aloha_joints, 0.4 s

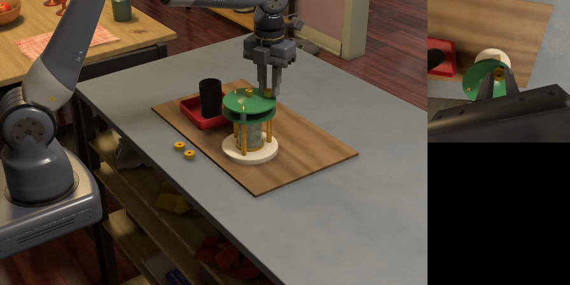R joints 16 41 60 0 79 -39, 578 -151 167, 0 0 -100, 39 -92 0, 23. Torso joints 528. Base. Camera -214 -1224 842, 44 73 -52, 85 -53 -4
[0.281, 0.717, 1.055, -0.006, 1.372, -0.678, 0.21, 0.528, 0.000, 0.000, 0.000]

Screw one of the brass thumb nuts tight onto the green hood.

[0.279, 0.717, 1.057, -0.009, 1.367, 0.170, 0.00, 0.528, 0.000, 0.000, 0.000]
